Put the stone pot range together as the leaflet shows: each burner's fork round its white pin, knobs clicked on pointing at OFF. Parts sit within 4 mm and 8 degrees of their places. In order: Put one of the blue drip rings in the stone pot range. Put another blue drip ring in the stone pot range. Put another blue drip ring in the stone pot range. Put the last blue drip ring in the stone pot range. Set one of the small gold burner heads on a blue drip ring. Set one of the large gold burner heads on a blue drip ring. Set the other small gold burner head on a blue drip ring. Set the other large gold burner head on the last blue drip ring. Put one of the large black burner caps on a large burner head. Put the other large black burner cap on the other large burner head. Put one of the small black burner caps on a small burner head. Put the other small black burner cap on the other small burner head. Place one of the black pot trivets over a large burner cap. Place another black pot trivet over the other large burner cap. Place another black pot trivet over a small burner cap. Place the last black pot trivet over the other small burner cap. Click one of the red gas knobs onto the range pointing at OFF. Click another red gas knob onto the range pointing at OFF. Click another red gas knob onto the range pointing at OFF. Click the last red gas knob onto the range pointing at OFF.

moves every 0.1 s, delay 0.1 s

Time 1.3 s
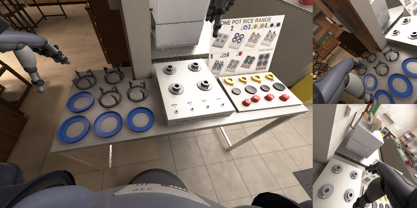C555 R544544359500600500509500600096t515488623i521606624m504606625r487607622l472604602e604530294 L427558316500600500491500400096t515512623i521394624m504394625r487393622l472396602e364554262

hold
B500500497
B500500487
L500500500 B500500474
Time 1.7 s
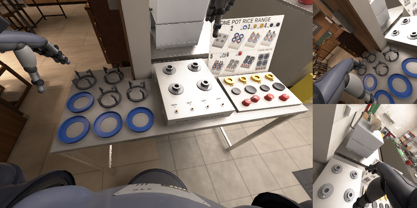C555 R544544359500600500509500600096t515488623i521606624m504606625r487607622l472604602e603530294 L427558316500600500491500400096t515512623i521394624m504394625r487393622l472396602e364554262

R502500500 B500500462
R503500499 L502500501 B500500451
B500500441
L501499500 B500500434
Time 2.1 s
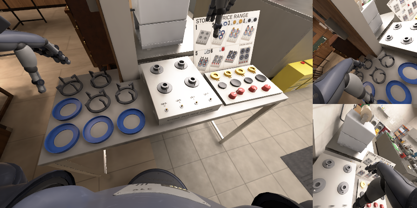C555 R544544358500600500509500600096t515488623i521606624m504606625r487607622l472604602e602530296 L427558316500600500491500400096t515512623i521394624m504394625r487393622l472396602e363554259

R501500500 L501499500 B500500429
B500500425
B500500423
R501500499 B500500423
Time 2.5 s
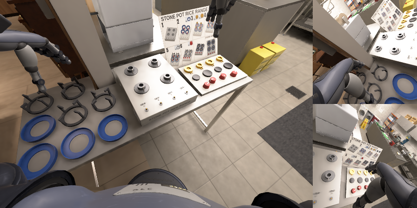C555 R545544358500600500509500600096t515488623i521606624m504606625r487607622l472604602e602530297 L427558316500600500491500400096t515512623i521394624m504394625r487393622l472396602e363555259

B500500426
B500500432
B500500439
R499499500 B500500447
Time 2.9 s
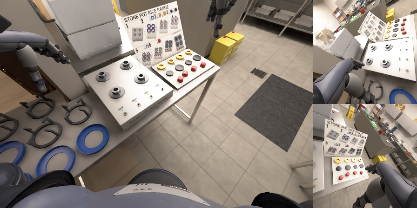C555 R545544358500600500509500600096t515488623i521606624m504606625r487607622l472604602e602530296 L427558316500600500491500400096t515512623i521394624m504394625r487393622l472396602e363555260

B500500458
L499500499 B500500470
R498500500 B500500482
B501500495
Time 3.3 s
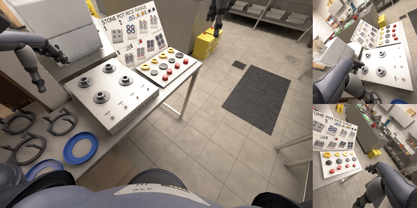C555 R545544358500600500509500600096t515488623i521606624m504606625r487607622l472604602e603530294 L427558316500600500491500400096t515512623i521394624m504394625r487393622l472396602e363555262

R498500500 L498500499 B503500509
B508500524
R498500501 B513500539
L499501501 B517501551
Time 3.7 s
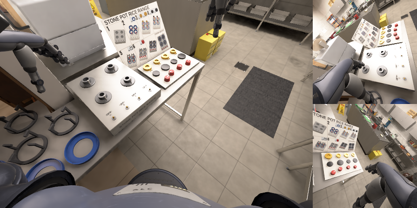C555 R544544359500600500509500600096t515488623i521606624m504606625r487607622l472604602e605530292 L426558316500600500491500400096t515512623i521394624m504394625r487393622l472396602e364554264

R498501502 B521501561
R498500501 B524501567
L499500500 B525502572
R499500500 B525502575
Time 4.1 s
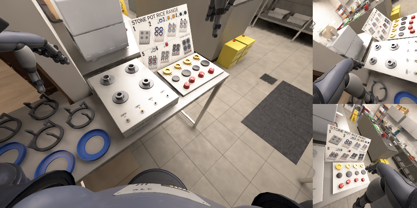C555 R544544359500600500509500600096t515488623i521606624m504606625r487607622l472604602e605530290 L426558316500600500491500400096t515512623i521394624m504394625r487393622l472396602e364554264

B525502572
B523502565
B520501558
B517501548
